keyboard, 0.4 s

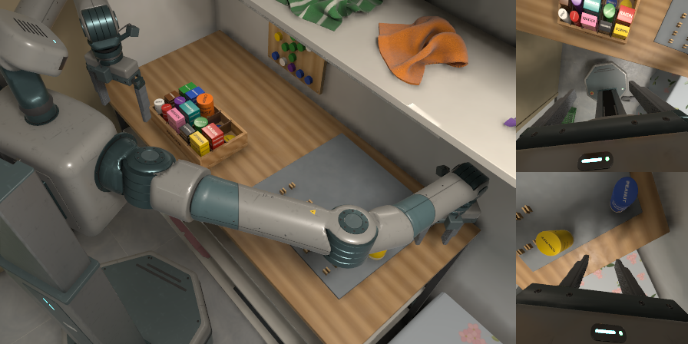R 476 1059 604, 0 100 0, 100 0 1, 63. L -355 838 880, 0 100 0, 89 0 -46, 128. Base. Camera 1177, 0 79 62, 100 0 0

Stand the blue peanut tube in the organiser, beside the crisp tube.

B -2 -5 1.2
